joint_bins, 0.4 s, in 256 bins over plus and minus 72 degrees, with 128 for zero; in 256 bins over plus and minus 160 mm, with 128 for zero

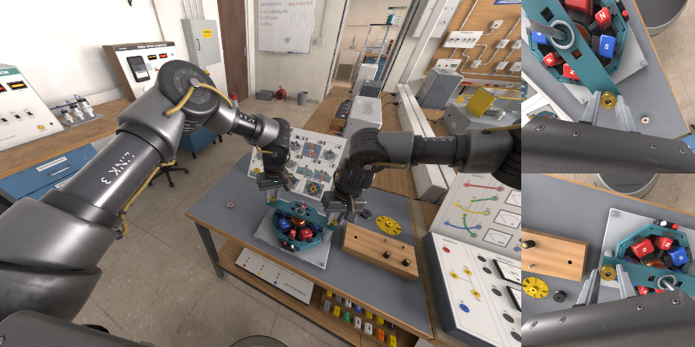R joints 104 20 -113 102 -70 10 160, 520 -160 132, 0 -1 -100, -18 98 -1, 29. L joints 111 -3 -135 79 -47 29 -158, 584 60 128, -1 0 -100, -46 89 0, 26. Torso joints 726. Base. Camera 134 17 631, 75 15 -65, 19 -98 0

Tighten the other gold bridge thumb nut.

133 126 120 129 136 130 49 97 121 133 144 125 110 120 195 96 128 128 128 128
